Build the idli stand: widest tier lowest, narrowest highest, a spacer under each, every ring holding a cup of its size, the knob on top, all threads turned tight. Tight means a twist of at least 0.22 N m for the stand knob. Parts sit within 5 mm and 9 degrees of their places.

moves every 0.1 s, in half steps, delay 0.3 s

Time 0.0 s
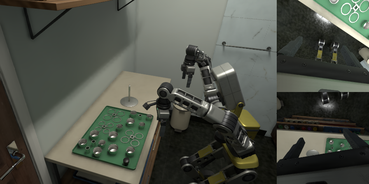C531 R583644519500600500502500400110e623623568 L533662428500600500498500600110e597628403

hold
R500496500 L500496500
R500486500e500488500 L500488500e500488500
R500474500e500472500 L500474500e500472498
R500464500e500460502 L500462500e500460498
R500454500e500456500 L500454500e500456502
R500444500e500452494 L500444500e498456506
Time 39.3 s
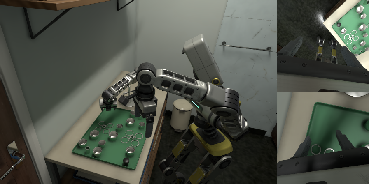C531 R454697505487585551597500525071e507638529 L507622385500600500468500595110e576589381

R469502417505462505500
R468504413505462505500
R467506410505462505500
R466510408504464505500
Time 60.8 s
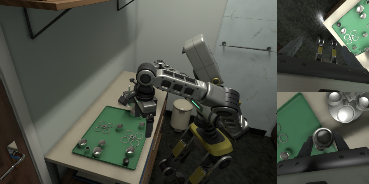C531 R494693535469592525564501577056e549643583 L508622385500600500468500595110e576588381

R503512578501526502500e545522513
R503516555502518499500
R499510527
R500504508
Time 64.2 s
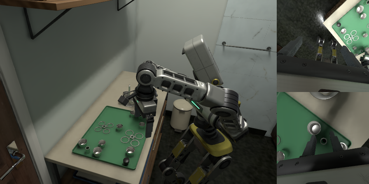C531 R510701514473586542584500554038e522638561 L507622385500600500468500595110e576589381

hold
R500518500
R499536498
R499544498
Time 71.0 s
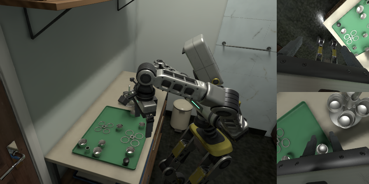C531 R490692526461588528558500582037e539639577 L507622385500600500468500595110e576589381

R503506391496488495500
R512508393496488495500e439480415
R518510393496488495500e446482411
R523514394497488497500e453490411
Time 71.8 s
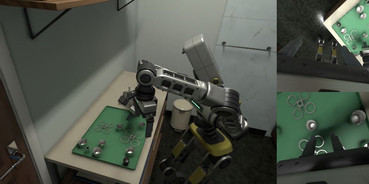C531 R494696480462591518543500590040e512629540 L507622385500600500468500595110e576589381

R505538459498494499500
R501526481
hold
hold
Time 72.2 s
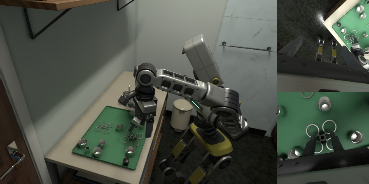C531 R497703465464592515539500592040e507633526 L507622385500600500468500595110e576589381

hold
hold
R500520500
R500540500
R500550500
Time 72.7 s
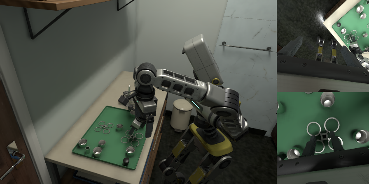C531 R497704464464592515538500592040e507634525 L507622385500600500468500595110e576589381

R501548502
R500536500
R500522500
R500512500
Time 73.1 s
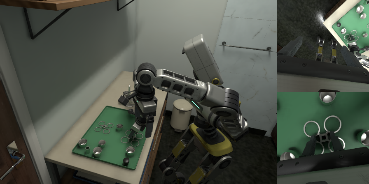C531 R497714464464592515538500592040e506639524 L507622385500600500468500595110e576589381

R500506500
hold
hold
R500500500500500500474
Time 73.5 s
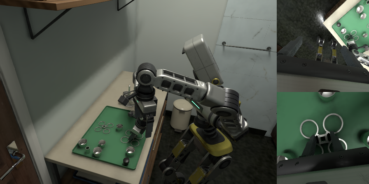C531 R497717464464592515538500592040e506641523 L507622385500600500468500595110e576589381

hold
hold
hold
hold
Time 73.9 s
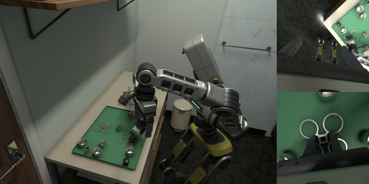C531 R497717464464592515538500592024e506641523 L508622385500600500468500595110e576589381

hold
R500476500e501480504
R499448502e503466512
R497424513500498500500e508456523
R498414530
R496416553500498500500
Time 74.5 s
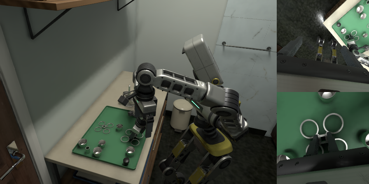C531 R497712465464592514538500592025e507638524 L507622385500600500468500595110e576588381

R494430576500496500500
R491442589500494500500
R491450594
R491454596502496499500
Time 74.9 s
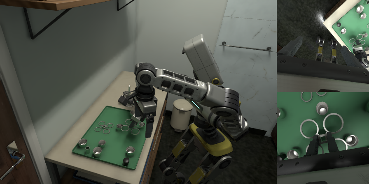C531 R496695475464592514536501593025e511629538 L507622385500600500468500595110e576589381

R492458598502494499500e566500598
R492462600
R490464600500496500500
R490466600502494499500
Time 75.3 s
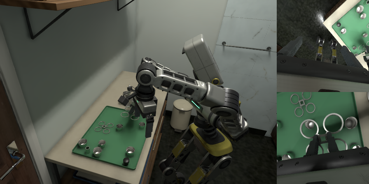C531 R494685496463592512532500595025e523629561 L507622385500600500468500595110e576589381

R491468602502494501500
R491470602501496502500
R489474603500496500500
R489476605
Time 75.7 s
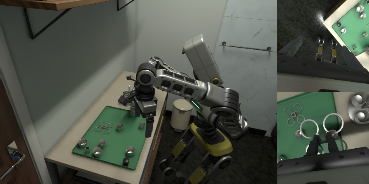C531 R492678517463592511528500596025e540636578 L507622385500600500468500595110e576589381

R491478604
R491482604
R490486606
R491494604e544536509
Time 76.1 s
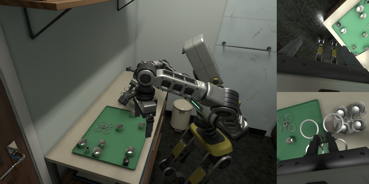C531 R490673540463592510527501596025e556645586 L507622385500600500468500595110e576589381

R492502598
R493516572
R496526547
R498518521
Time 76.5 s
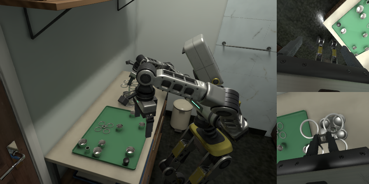C531 R488671562463592510527501596025e565652588 L507622385500600500468500595110e576588381

R500506506
hold
hold
hold
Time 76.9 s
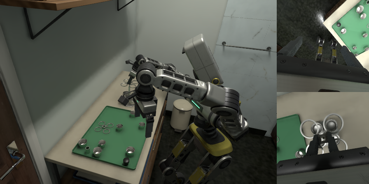C531 R488675568463592510527500596025e569654588 L507622385500600500468500595110e576588381

R499504498
R499510498
R500520500
R500526500
R500524500
R500520500
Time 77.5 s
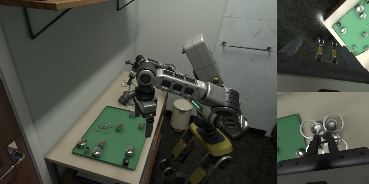C531 R488677568463592510527500596025e570655588 L507622385500600500468500595110e576588381

R500516500
R500512500
hold
hold
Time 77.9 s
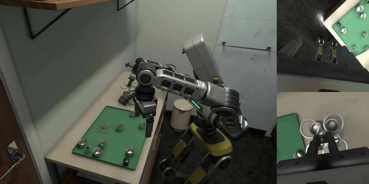C531 R488682568463592510527500596025e571655588 L507622385500600500468500595110e576588381

hold
R500514500
R500532500e506512498
R500544500
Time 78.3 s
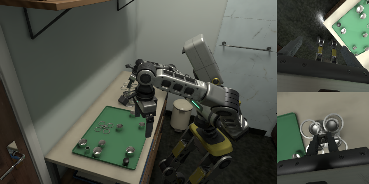C531 R488683568463592510527500596025e572655588 L507622385500600500468500595110e576588381

R500546500
R500540500
R500530500
R500516500
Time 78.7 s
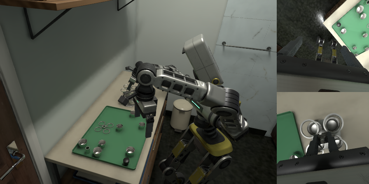C531 R488690568463592510527500596025e574657588 L508622385500600500468500595110e576589381

R500508500500500500513
hold
hold
hold
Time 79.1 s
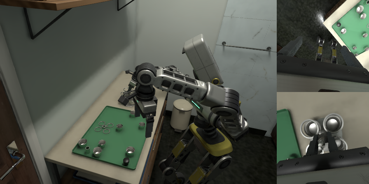C531 R488696568463592510527500596025e575657588 L508622385500600500468500595110e576589381

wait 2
R521486494
R543472484
R555466460500496500500e524514497
R553470436499490498500e510510497
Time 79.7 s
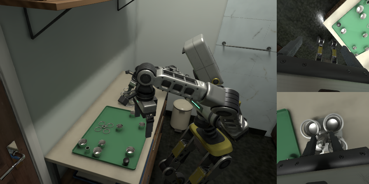C531 R488695568463592510527500596038e576657588 L507622385500600500468500595110e576589381

R535482409499484496500e482494501
R516494392498478494500e451476501
R506502384500476492500e427462499
R501504384500476494500e418454496
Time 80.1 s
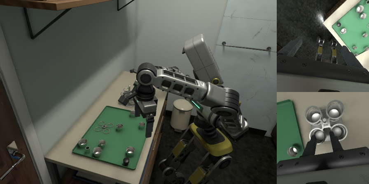C531 R499689558463592508522500598038e578659588 L508622385500600500468500595110e576589381

R501508384498474494500
R501508384498472492506
R499508384500472492500
R497508385500472492509
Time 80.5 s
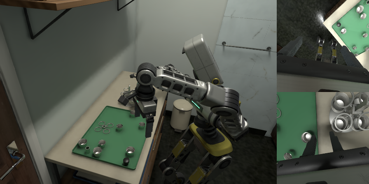C531 R500689533466594502505499600038e561649587 L508622385500600500468500595110e576589381

R497510385500472492500e401440440
R497510385498470494508e407442426
R496510387500470494500
R496510387500470494503
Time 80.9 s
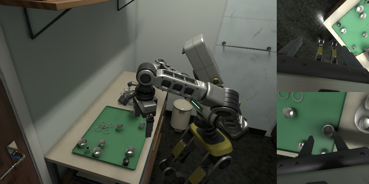C531 R500691509472596496484499599053e538636576 L507622385500600500468500595110e576589381

R493510386500470494500
R493510386502472493500
R494512388502472493500
R494512388501472496500e456492392
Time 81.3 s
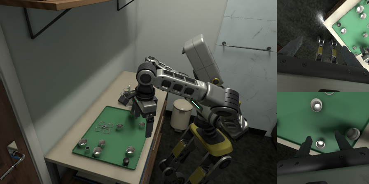C531 R499694484478597492463500593064e520628557 L507622385500600500468500595110e576589381

R494514388501474496500
R494514388503476495500
R493516390503476495500
R492518396501478498500
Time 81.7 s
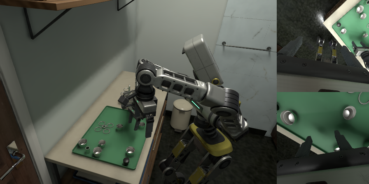C531 R498696460485598490445500584064e510627533 L507622385500600500468500595110e576589381

R494520417502484499500
R496518439500490500500
R495510468500494500500
hold
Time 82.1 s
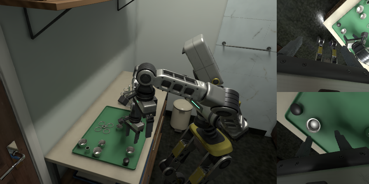C531 R497700437490599490432500573064e507631511 L507622385500600500468500595110e576589381

hold
hold
hold
hold
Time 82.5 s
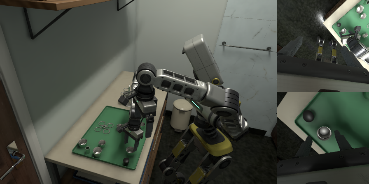C531 R496702431490599490429500571064e507632507 L507622385500600500468500595110e576589381

R501516502
R501532504
R499540504
R499536502
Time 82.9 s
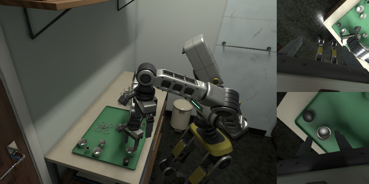C531 R496703432490599490429500571064e507633507 L508622385500600500468500595110e576589381

R500528500
R500518500
R500510500
R500506500
